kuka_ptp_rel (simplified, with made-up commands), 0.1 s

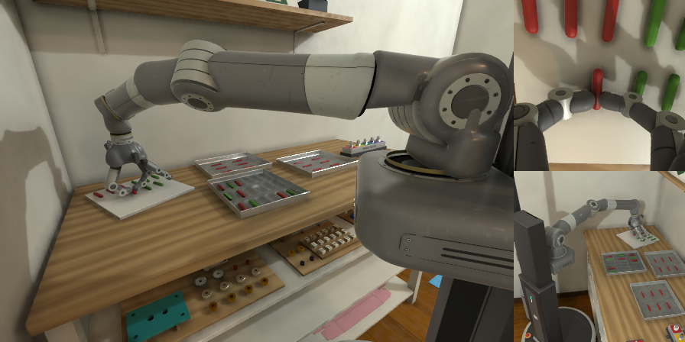R joints -14 80 -58 40 32 83 59, 855 -67 23, 13 -9 -99, -20 -98 6, 4, tips 0 -18 158, 30 125 157, 0 10 160, -30 124 157. Torso joints 762. Base. Camera 177 454 332, 37 -87 -32, -92 -38 -3

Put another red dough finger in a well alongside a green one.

PTP_REL {A1 -1.78, A2 -1.04, A3 -1.58, A4 3.83, A5 1.38, A6 0.13, A7 -1.37}
GRIP(2.2)
SET_thumb({thumb_x 0.0, thumb_y 1.5, thumb_z 0.0})
SET_index({index_x 0.0, index_y -2.1, index_z 1.8})
SET_middle({middle_x 0.0, middle_y -1.1, middle_z -0.1})
